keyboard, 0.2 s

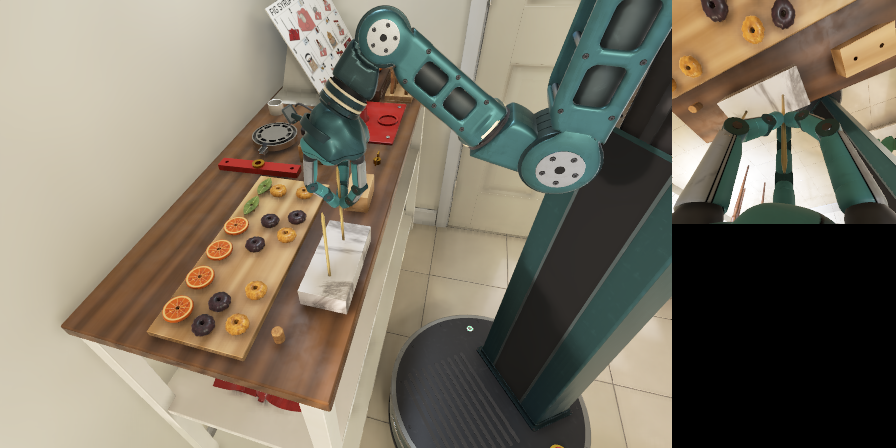R -18 383 468, 1 100 2, 95 -1 32, 0, tips 0 -9 152, 7 4 152, -6 4 152. Base. Camera 1356, -5 69 73, 100 7 0

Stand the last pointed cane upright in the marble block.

> f9
